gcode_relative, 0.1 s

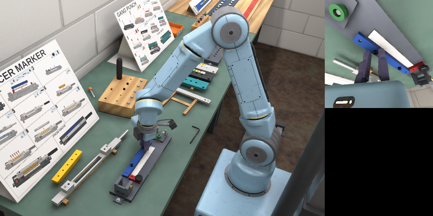R 416 123 900, 0 0 -100, -84 55 0, 17. Base. Camera 85 862 1717, 28 -73 -62, -90 -42 9

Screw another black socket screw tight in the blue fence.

G91 G1 X0.0 Y-1.0 Z0.1 A0.0 B0.0 C12.4 S16.7
